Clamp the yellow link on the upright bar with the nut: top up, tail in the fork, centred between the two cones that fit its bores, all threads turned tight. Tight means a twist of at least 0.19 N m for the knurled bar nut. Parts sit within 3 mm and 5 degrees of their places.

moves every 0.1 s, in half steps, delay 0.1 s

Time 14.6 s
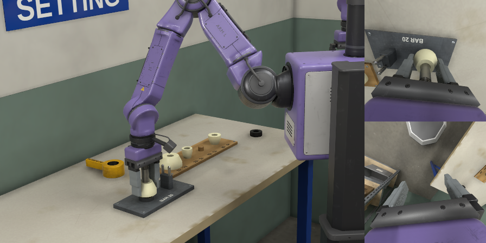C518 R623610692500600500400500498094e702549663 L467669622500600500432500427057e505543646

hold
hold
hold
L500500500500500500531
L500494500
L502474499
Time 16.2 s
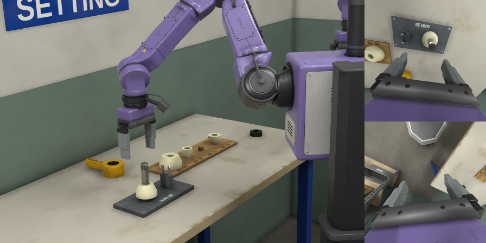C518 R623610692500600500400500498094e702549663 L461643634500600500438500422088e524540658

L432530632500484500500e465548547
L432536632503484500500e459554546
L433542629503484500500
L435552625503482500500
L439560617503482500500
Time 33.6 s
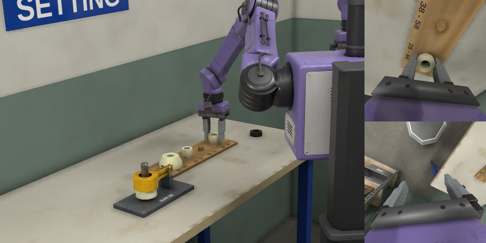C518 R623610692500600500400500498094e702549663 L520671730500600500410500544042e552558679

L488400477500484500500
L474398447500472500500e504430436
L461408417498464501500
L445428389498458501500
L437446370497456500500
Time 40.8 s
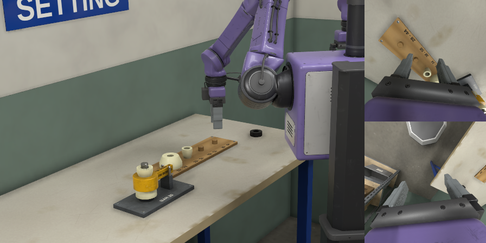C518 R623610692500600500400500498094e702549663 L525652712499600498509498400062e559541661

L599518626503466498500e480532548
L599518626503466500500e487542554
L598518624503466500500e492552557
L598522624503466500500e495562562
L596530621503466498500e498572566
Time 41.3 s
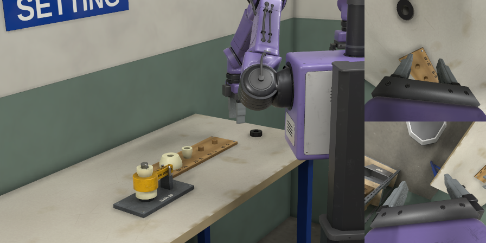C518 R623610692500600500400500498094e702549663 L541656733499600499528499404062e557547669

L591540614503466498500e496582567
L577552597503466498500e501588563
L560562577502466499500e506586553
L540560553503472500500
L522550531503480500500
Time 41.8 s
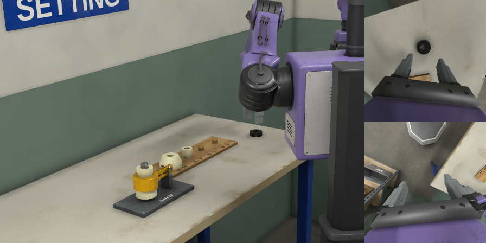C518 R623610692500600500400500498094e702549663 L556664752500600498549499413062e557562681

L509532516504488499500
L503518508
hold
hold
hold
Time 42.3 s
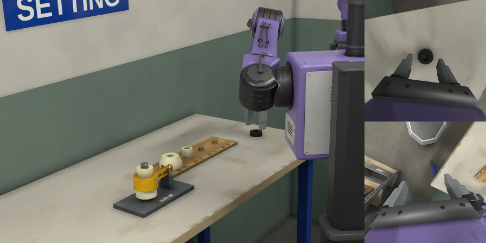C518 R623610692500600500400500498094e702549663 L558670754500600500555500416062e558568684

hold
L502516499
L502532499
L502542499
L500540500
L500528500
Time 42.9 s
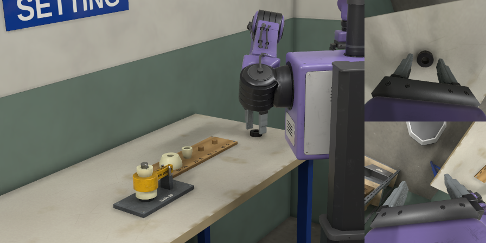C518 R623610692500600500400500498094e702549663 L559674754500600500555500416062e559570685

L500516500500500500500
hold
hold
hold
L500502500500500500460
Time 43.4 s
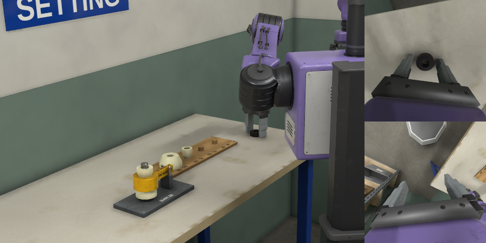C518 R623610692500600500400500498094e702549663 L559677754500600500555500416062e559573686

L500502500500500500460
L500502500500500500460
L500502500500500500490
L500502500500500500490
L500502500500500500490
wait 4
L500478500
L499454498500498500500
L497418495500492500500
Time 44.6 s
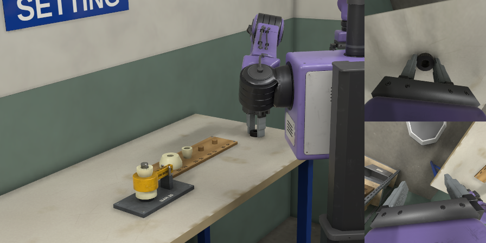C518 R623610692500600500400500498094e702549663 L559676754500600500555500416042e559572686

L491396487500482500500
L476390466500470500500
L456398445500462500500
L435418419498456501500
L419438400497454500500
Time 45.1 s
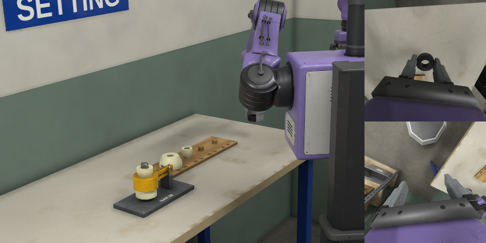C518 R623610692500600500400500498094e702549663 L555658749500600501567500425042e559556677

L409458386497452500500
L404470379499452498500
L401480374500452500500
L402484373498452501500
L402486373498452501500
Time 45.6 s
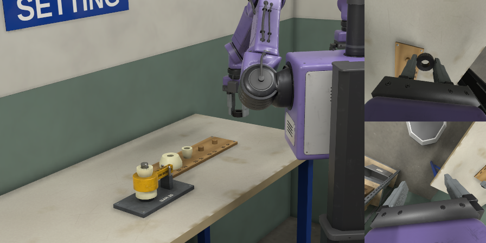C518 R623610692500600500400500498094e702549663 L540651731501600501585500447042e556544667

L402486373498452501500
L401488374500452500500
L401488374500452500500
L401488374499450498500
L402486373497450500500
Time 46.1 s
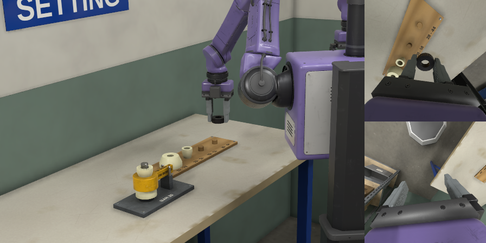C518 R623610692500600500400500498094e702549663 L521649707500600501597500475042e552535655

L402488373497452500500
L404488372498452501500e491486467
L405488371498452501500e493490476
L407488370498452501500e501498492
L407486370498452501500e501502504
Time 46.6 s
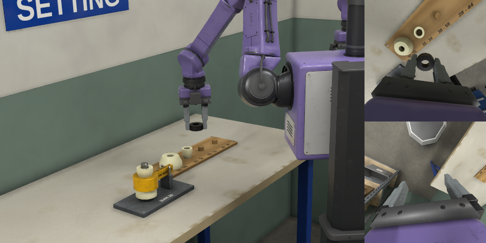C518 R623610692500600500400500498094e702549663 L502646684501600501600499507042e548531647

L409486369498452501500e494506516
L412486366498452501500e487510526
L414486365498452501500e476514535
L418486362498452501500e464514533
L422486359497452502500
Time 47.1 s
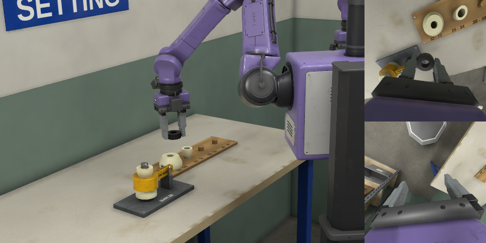C518 R623610692500600500400500498094e702549663 L485644659502600501593498537042e545532649

L428488357497452502500e438512517
L433490358497452502500e430514513
L443496369497452502500e427514508
L452502384497454502500e427514501
L464512412498462501500e434512498
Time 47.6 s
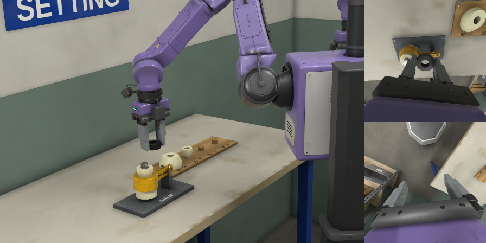C518 R623610692500600500400500498094e702549663 L472642633501600501577499564042e534534651

L475520441498472501500e446512497
L486518466498482501500e464508498
hold
hold
hold
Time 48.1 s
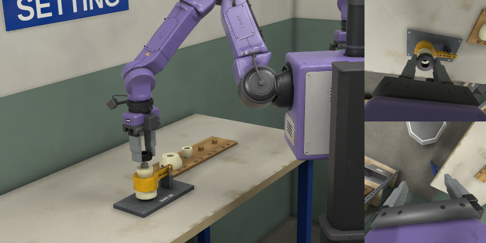C518 R623610692500600500400500498094e702549663 L467645622501600500563499577042e524536651

hold
L499508498
L499516498
L499524498
L500526500
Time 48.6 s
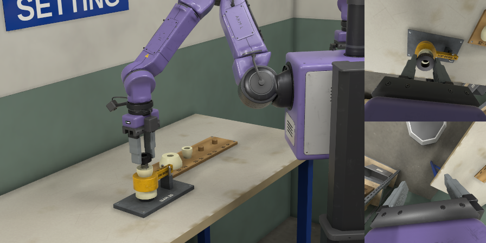C518 R623610692500600500400500498094e702549663 L467647621500600500563500578042e522536650

L500520500
hold
hold
hold
hold
L498506497500546500500e497498492
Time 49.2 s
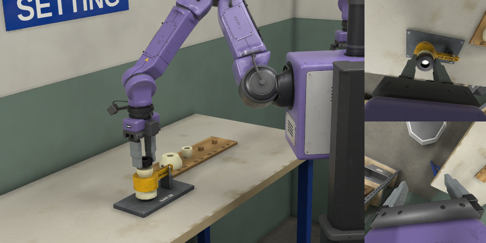C518 R623610692500600500400500498094e702549663 L467649622500600500563500578043e521536650

L498504497500592500500e497496490
L498504497500634500500e498498494
L498502497500652500500e499500498
L498502497500658500500e500502503
L498502497500658500500e501502502
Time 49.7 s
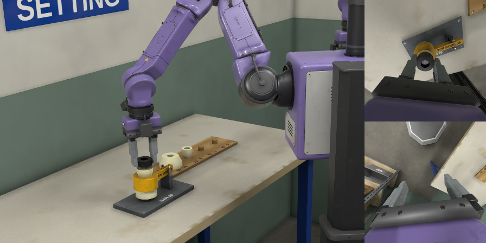C518 R623610692500600500400500498094e702549663 L467649622500600500597500524043e521536649

L498500497500660500500e500500497
L498500497500660500500e501498494
L499500498500660500500e500498497
L499500498500660500500e501500502
L498500497500660500500e501500504
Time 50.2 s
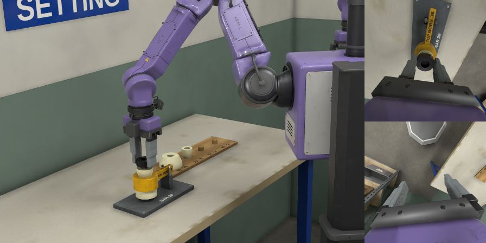C518 R623610692500600500400500498094e702549663 L468649622500600500563500422043e521536649

L499500496500660500500e500500497
L499500496500660500500e501498494
L499500496500660500500e499498496
L499500496500660500500e498500501
L499500496500660500500e498500501
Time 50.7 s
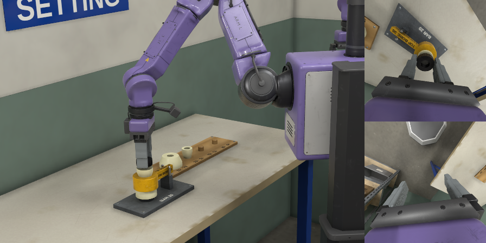C518 R623610692500600500400500498094e702549663 L468649622500600500465500407043e521536649

L499500496500660500500e498500497
L499500496500660500500e498500497
L498500497500660500500e498500497
L498500497500660500500e497502500
L498500497500662500500e497502502
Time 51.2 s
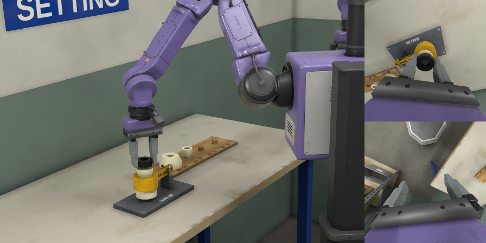C518 R623610692500600500400500498094e702549663 L467649622500600500404500473043e521536649

L498500497500662500500e497496490
L498500497500660500500
L498500497500660500500
L498500497500660500500e498478432
L498500497500644500511e498476415
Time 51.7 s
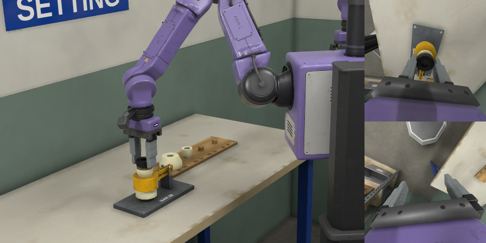C518 R623610692500600500400500498094e702549663 L467649622500600500428500570043e521534645

L498500497500568500500
L500500500500476500500
L501500502500402500500
L502500503500362500500e502526582
L501500502500348500500
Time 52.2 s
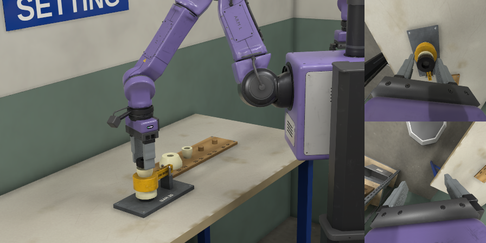C518 R623610692500600500400500498094e701549663 L467649621500600500440500580054e521532638

L500500500500344500500e499538592
L498500501500342500500
L500500500500342500500
L500498500500342500500e500534559
L500498500500342500500
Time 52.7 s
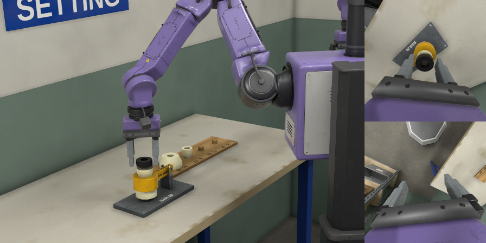C518 R623610692500600500400500498094e702549663 L467649621500600500401500490054e521538653

L500500500500342500500
L500500500500342500500
L500500500500342500500
L499500498500342500500e498526531
L499500498500342500500
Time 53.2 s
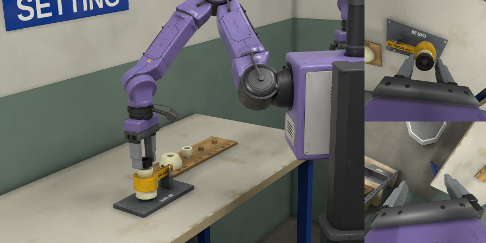C518 R623610692500600500400500498094e702549663 L467649621500600499458499409054e521544662

L500500500500342500500e496528530
L500500500501340502500
L500500500501340502500e499524526
L500500500500342500500
L500500500500342500500e498522521
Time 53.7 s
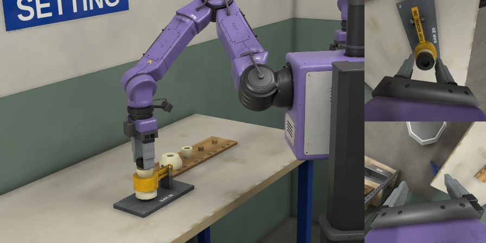C518 R623610692500600500400500498094e702549663 L467649621500600500566500425054e521549668

L500500500500342500500
L500500500500342500500e498520518
L502500499500342500500
L502500499500342500500e499518516
L500500500500340500500
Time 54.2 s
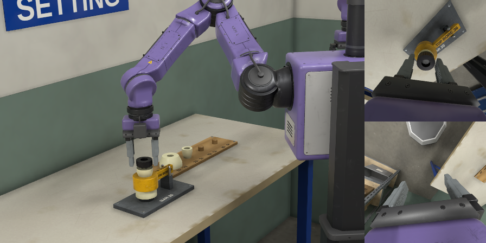C518 R623610692500600500400500498094e702549663 L467649621500600500600500508054e520552671

L500500500500356500460e499514513
L500500500500432500460
L500500500500524500460e500500500
L496500498501600502490
L497500500501638502490e501488492
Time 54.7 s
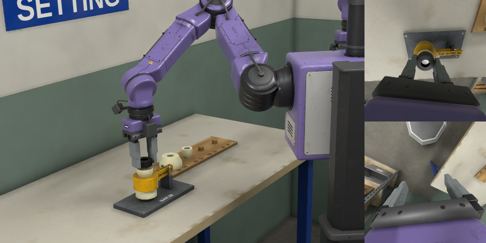C518 R623610692500600500400500498094e702549663 L468649621501600500582499558043e520554672

L497500500501654502490
L497500500501658502500e502486489
L497500500501660502500
L499500498501660502500e501484484
L499500498501660502500
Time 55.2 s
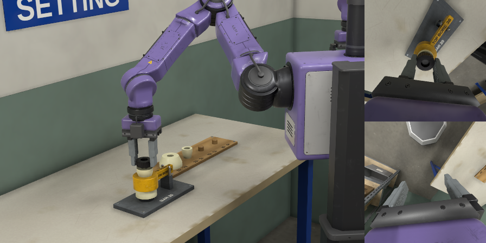C518 R623610692500600500400500498094e702549663 L467649621501600500589499453043e520551669

L499500498500658500500
L499500498500658500500e501478477
L499500498500658500500
L500500497500660500500e501478474
L500500497500660500500
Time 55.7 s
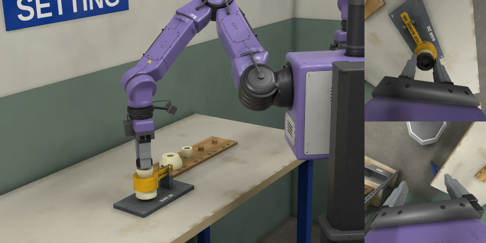C518 R623610692500600500400500498094e702549663 L467650622500600499505499400043e521547665

L500500497500660500500e501474467
L500500497502658499500
L500500497500658500500e499472461
L499500496500658500500
L499500496500658500500e500470451
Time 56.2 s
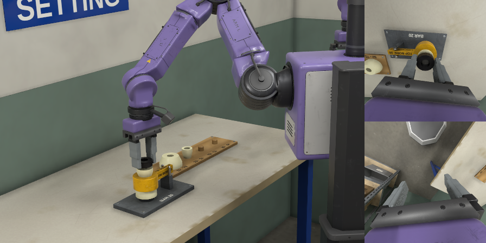C518 R623610692500600500400500498094e702549663 L467650622499600500422499437043e521542660

L499500496500658500500
L499500496500660500500e499470444
L498500494500660500500
L498500494500660500500
L498500494500658500500e499474430
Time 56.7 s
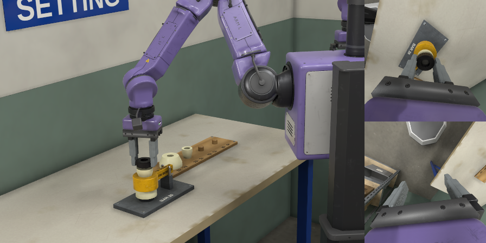C518 R623610692500600500400500498094e702549663 L467650622499600500406499535043e521536650

L497500495500656500500
L497500495500650500500e498478418
L497500495500614500500e498482425
hold
hold
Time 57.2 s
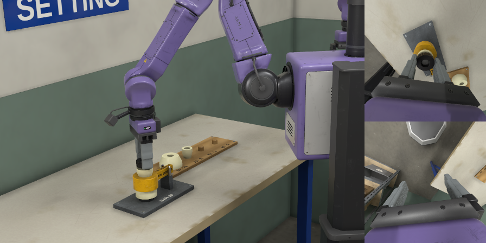C518 R623610692500600500400500498094e702549663 L468650622500600501473499596043e521532635

hold
hold
hold
L499500498500500500500
hold
hold
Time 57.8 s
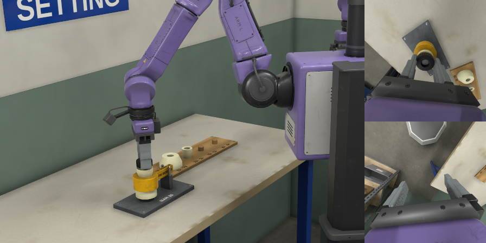C518 R623610692500600500400500498094e702549663 L468650622500600501481499598043e521531632

hold
L500500500500500500500
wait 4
L498500497500452500511
L495498496498406501500
L495498496498366501500e498518570
